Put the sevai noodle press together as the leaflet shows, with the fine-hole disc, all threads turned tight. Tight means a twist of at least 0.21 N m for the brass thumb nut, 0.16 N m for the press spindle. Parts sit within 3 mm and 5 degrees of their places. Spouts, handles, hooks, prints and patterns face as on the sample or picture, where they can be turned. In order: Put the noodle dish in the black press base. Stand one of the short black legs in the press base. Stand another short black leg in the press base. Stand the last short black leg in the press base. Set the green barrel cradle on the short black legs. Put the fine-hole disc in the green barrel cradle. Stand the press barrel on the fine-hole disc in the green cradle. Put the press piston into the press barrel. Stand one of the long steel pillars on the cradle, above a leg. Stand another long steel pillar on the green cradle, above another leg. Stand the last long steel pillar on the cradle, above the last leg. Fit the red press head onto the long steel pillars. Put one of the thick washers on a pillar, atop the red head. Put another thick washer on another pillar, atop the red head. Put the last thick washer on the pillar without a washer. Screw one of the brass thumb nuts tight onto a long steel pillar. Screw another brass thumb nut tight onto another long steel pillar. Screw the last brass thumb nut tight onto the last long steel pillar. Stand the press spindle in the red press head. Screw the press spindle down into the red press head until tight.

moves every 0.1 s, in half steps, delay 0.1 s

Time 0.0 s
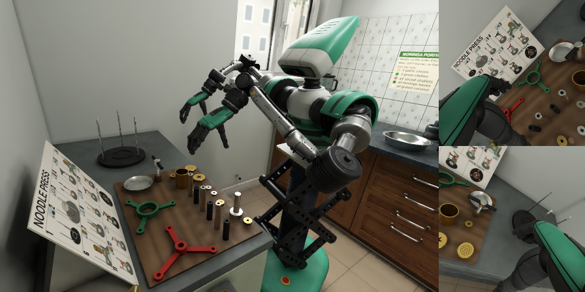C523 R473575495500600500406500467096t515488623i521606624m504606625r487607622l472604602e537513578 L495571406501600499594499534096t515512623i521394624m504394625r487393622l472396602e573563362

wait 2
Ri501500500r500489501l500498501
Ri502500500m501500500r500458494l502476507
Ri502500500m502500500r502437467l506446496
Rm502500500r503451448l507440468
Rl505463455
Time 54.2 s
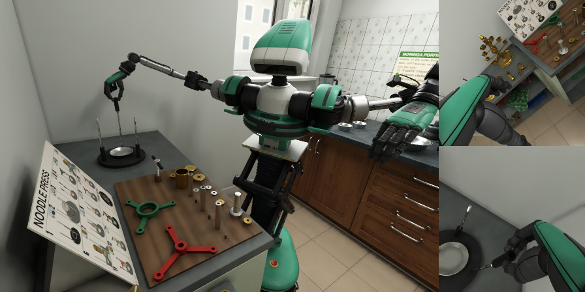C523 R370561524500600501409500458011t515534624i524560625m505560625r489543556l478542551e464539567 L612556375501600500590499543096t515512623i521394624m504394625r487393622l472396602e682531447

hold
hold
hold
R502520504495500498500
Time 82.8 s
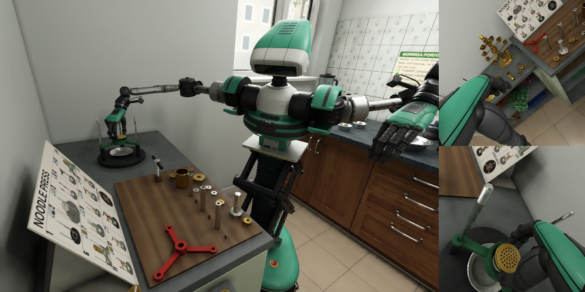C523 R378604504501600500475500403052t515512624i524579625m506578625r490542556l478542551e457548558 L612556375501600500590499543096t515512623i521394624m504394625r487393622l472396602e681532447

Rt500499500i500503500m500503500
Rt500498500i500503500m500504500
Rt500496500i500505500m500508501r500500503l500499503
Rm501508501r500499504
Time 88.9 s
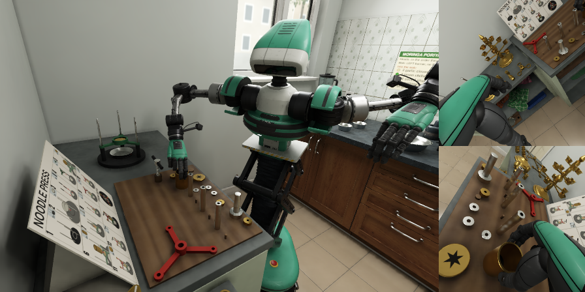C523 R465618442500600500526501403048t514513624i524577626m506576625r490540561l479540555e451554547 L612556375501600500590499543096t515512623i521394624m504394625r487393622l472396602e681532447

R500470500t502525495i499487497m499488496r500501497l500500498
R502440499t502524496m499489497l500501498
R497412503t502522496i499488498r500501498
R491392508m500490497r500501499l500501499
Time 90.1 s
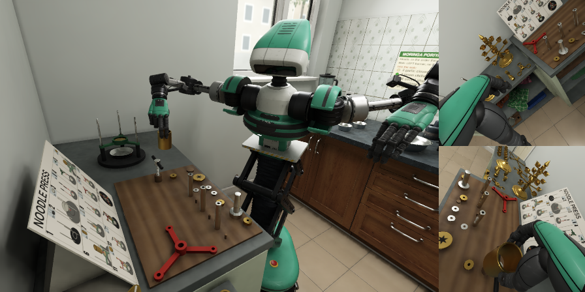C523 R443578457500600500518500402049t515513624i524577626m506576625r490542556l478542551e457545559 L612556375501600500590499543096t515512623i521394624m504394625r487393622l472396602e681532447

R409444561502510499500e503502507
R409446561500512500500e498502501
R409444561501512502500e496500495
R409446563501510502500
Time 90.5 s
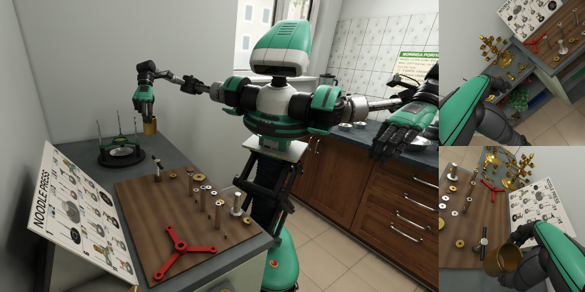C523 R423566471501600499509499400049t515513624i524577626m506576625r490542556l478542551e459545561 L612555375501600500590499543096t515512623i521394624m504394625r487393622l472396602e681532447

R409444561503510501500
R408444559502510499500
R408444559501510502500
R409444561501510502500
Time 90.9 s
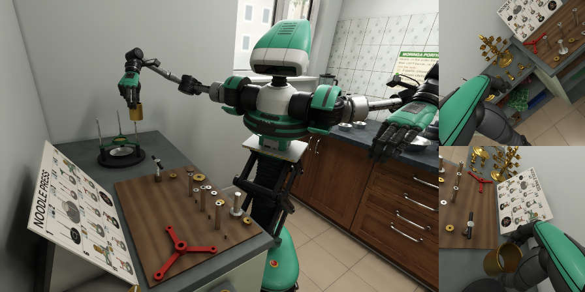C523 R405555484501600500502500400049t515513624i524577626m506576625r490542556l478542551e455544556 L612556375501600500590499543096t515512623i521394624m504394625r487393622l472396602e681532447

R409450561501512502500
R405462563503512501500
R412494558503510501500
R428534546503508501500
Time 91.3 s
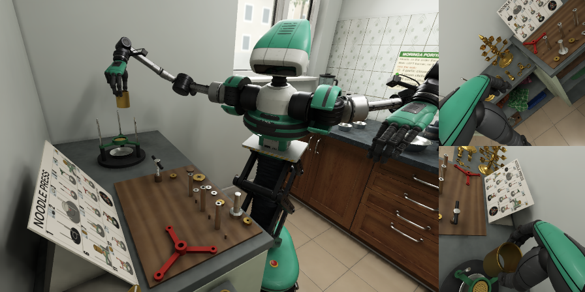C523 R389547495501600499496499400049t515513624i524577626m506576625r490542556l478542551e451542546 L612556375501600500590499543096t515512623i521394624m504394625r487393622l472396602e681532447

R450572530503506501500
R472600516
R490614507501502502500
R499618503
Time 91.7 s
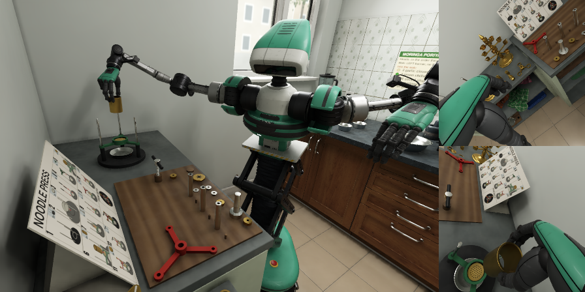C523 R378563503501600501492501400049t515513624i524577626m506576625r490542556l478542551e451545546 L612556375501600500590499543096t515512623i521394624m504394625r487393622l472396602e681532447

R502602499
R504580498
R504548498
R502520499
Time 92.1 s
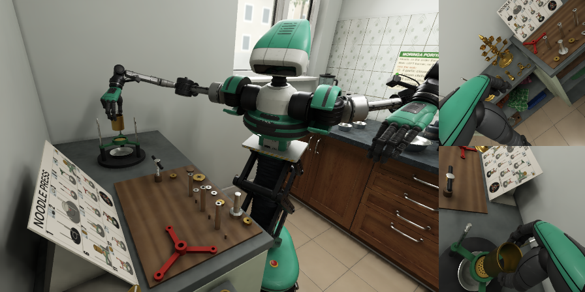C523 R378580503500600501491501400049t515513624i524577626m506576625r490542556l478542551e453547552 L612555375501600500590499543096t515512623i521394624m504394625r487393622l472396602e681532447

Rt501523496i499487498m500490498r499501500
hold
hold
hold
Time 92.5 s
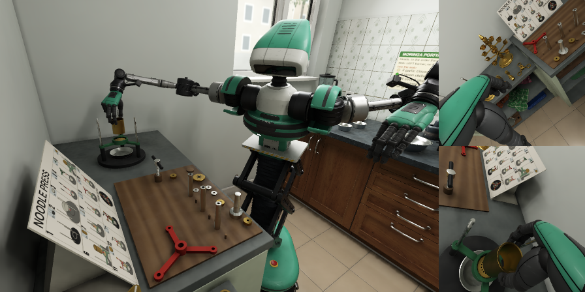C523 R378583503500600501491501400049t514513624i524577626m506577626r490543556l478542551e454547553 L612556375501600500590499543096t515512623i521394624m504394625r487393622l472396602e681532447

hold
Rt501521496
Ri498488498
Rt502521497
hold
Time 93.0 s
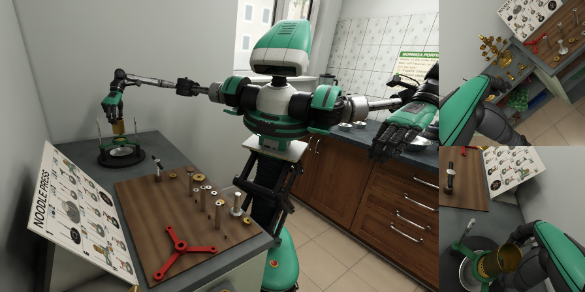C523 R378583503500600501491501400049t514513624i524577626m506576626r490543556l478542551e454547553 L612556375501600500590499543096t515512623i521394624m504394625r487393622l472396602e681532447

Rt502523496
hold
R502504499
R501520497
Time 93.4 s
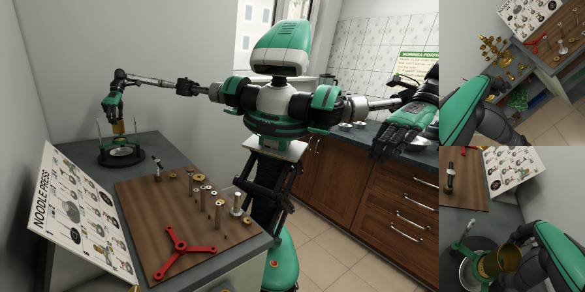C523 R378583503500600500491500400049t514513624i524577626m506576626r490543556l478542551e454547553 L612556375501600500590499543096t515512623i521394624m504394625r487393622l472396602e681532447

R501530497
R500530500
R503524501
R503516501
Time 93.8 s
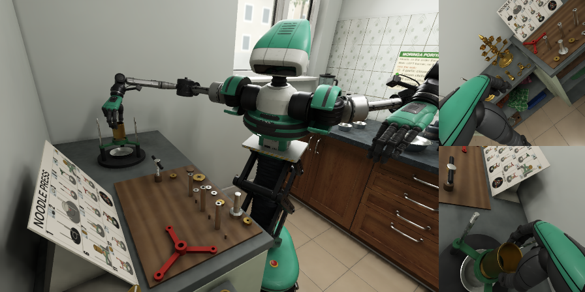C523 R378589503500600501491501400049t514513624i524577626m506576626r490543556l478542551e454547554 L612556375501600500590499543096t515512623i521394624m504394625r487393622l472396602e681532447

R502512499
R500514500
R500512500
hold
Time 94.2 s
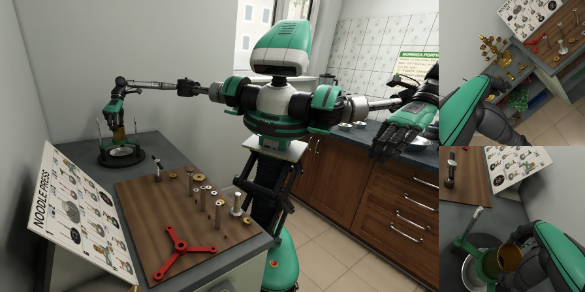C523 R378593503500600501491501400049t514513624i524577626m506576626r490543556l478542551e454548554 L612556375501600500590499543096t515512623i521394624m504394625r487393622l472396602e681532447

hold
hold
R502500499500498500500t501512499i499494499m500495499
R502500499500496500500t501500500i500499500m500499500
Rt500499500i500501500m500501500
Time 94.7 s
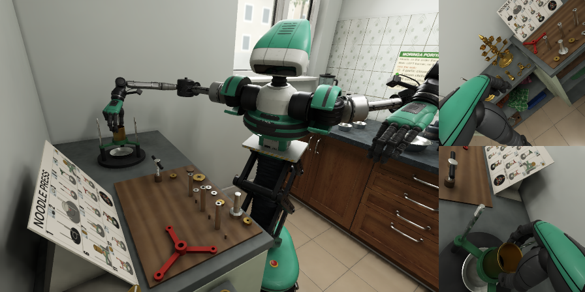C523 R378593503500600500492500400050t514512624i524577626m506577626r490543556l478542551e454548554 L612556375501600500590499543096t515512623i521394624m504394625r487393622l472396602e681532447

R500500500t500499500i500502500m500502500
Rt500499500i500503500m500503500
Rt500498500i500503500m500503500
Rt500494500i500508500m500508500r500498503l501498502
Rt501496500i500506500r501497504l501498503
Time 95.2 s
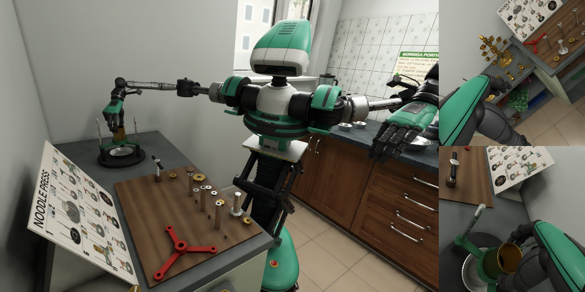C523 R378593503500600501493501400057t514509624i524581626m506580626r490543556l478542551e454548554 L612556375501600500590499543096t515512623i521394624m504394625r487393622l472396602e681532447

Rt501499500r500498506l500498505
R500496500m500501499l500499504
R500476500
R500452500t500503500i500498500m500497500r500500504l501500504
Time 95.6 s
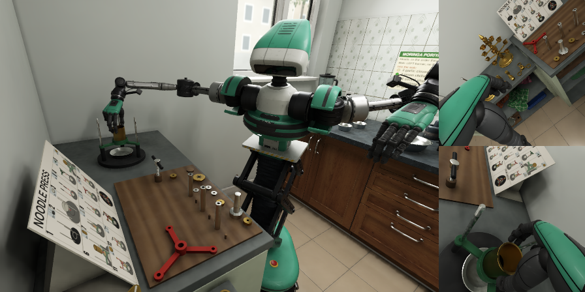C523 R378592503500600501493501400064t515507624i524586626m506586625r490540562l478539557e454548554 L612556375501600500590499543096t515512623i521394624m504394625r487393622l472396602e681532447

R502420499t500508500i500492500m500492500
R508398494t500512500i500489500m500488500
R528394479t500511500i500489500m500490500
R550410465t500503500i500495500m500495500
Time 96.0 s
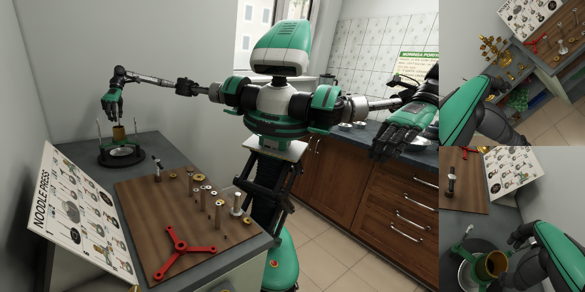C523 R380574501500600500493500400043t515518625i524575626m506575625r490540566l479539560e453546552 L612556375501600500590499543096t515512623i521394624m504394625r487393622l472396602e681532447

R573442451t500503500i500497500m500498500
R589472440t500500499i500498500m500499500
R598502434t501507499i500495499m500496499r500500499l500500499
R599516431t500501500i500499500m500499500r500500501l500500499
